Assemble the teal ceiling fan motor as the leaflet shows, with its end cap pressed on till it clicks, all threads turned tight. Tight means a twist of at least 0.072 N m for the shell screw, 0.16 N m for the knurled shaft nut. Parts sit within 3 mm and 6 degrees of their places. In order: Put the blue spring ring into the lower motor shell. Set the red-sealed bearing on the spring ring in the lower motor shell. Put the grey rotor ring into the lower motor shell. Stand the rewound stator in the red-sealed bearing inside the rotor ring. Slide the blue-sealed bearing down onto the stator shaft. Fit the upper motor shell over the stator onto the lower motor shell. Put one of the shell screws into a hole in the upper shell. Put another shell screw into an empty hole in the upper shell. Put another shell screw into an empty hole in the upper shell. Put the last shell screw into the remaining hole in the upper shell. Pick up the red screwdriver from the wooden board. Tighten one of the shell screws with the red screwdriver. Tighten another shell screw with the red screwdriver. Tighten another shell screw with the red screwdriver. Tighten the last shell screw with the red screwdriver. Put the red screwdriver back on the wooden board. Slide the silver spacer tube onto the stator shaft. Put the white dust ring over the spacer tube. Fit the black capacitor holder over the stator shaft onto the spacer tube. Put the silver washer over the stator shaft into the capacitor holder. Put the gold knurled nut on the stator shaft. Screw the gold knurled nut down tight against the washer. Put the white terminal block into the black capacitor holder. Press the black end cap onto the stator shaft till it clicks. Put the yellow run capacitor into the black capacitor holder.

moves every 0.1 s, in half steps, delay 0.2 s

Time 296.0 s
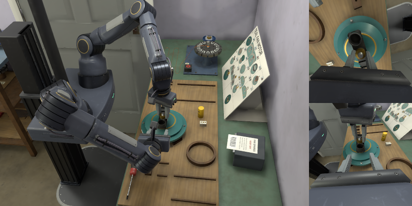C541 R491709444514542590599500485052e423634397 L495717474500600500421500561029e478631545

L496498501500534500500
hold
hold
L499498501500500500510
L499498501500500500507
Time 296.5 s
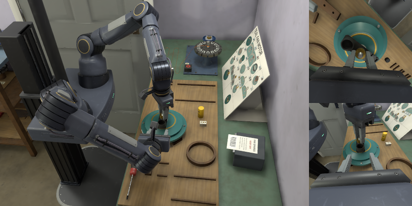C541 R491709444514542590599500485052e423634397 L496717473500600500457500591029e481635547

hold
hold
L497500503500496500500
L497492503500460500500
L497484503500416500500
L499480501500390500500e482474495
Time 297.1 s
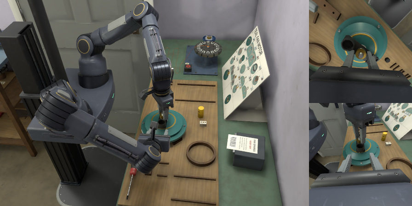C541 R491709444514542590599500485052e423634397 L495717473500600500457500590036e480635547

L500482503500380500500e482476493
L500488503500382500500e480476488
L499494501500382500500e479476487
L497498503500380500500
L497500503500382500500
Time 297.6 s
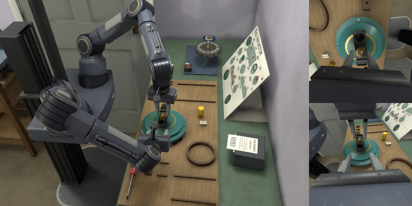C541 R491709444514542590599500485052e423634397 L496714473500600500402500521036e476628545

L498498504500380500500
L499498501500380500500
L499498501500382500500e479486481
L499498501500382500500
L498498504500380500500
